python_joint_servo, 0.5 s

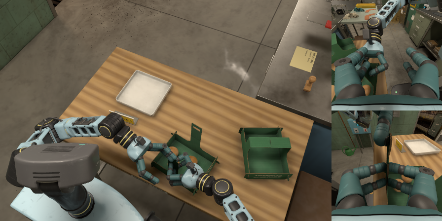R joints 43 86 -72 134 152 -29 -4, 340 -96 148, 14 94 -31, 99 -14 0, 0, tips 19 -6 109, 19 8 109, -19 7 109, -19 -7 109. L joints 40 33 -52 134 84 -53 70, 286 -101 238, -13 -93 -34, -99 14 0, 80, tips 18 48 131, 19 -48 131, -19 -48 131, -19 48 131. Torso joints 738. Base. Camera -11 -300 1159, 46 27 -85, 47 -88 -3
right.servo_j([0.758, 1.508, -1.251, 2.342, 2.656, -0.510, -0.076])
right.gripper.move(0.000)
right.move_thumb(0.019, -0.006, 0.109)
right.move_index(0.019, 0.008, 0.109)
right.move_middle(-0.019, 0.007, 0.109)
right.move_ring(-0.019, -0.007, 0.109)
left.servo_j([0.702, 0.571, -0.901, 2.345, 1.462, -0.933, 1.221])
left.gripper.move(0.080)
left.move_thumb(0.018, 0.048, 0.131)
left.move_index(0.019, -0.048, 0.131)
left.move_middle(-0.019, -0.048, 0.131)
left.move_ring(-0.019, 0.048, 0.131)
torso.move(0.738)
base.move(0.000, 0.000, 0.000)

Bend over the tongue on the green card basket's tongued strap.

right.servo_j([0.758, 1.508, -1.251, 2.343, 2.657, -0.510, -0.077])
right.move_thumb(0.019, 0.004, 0.100)
right.move_index(0.019, -0.009, 0.093)
right.move_middle(-0.019, -0.009, 0.094)
right.move_ring(-0.019, 0.010, 0.093)
left.servo_j([0.703, 0.555, -0.901, 2.280, 1.492, -0.933, 1.156])
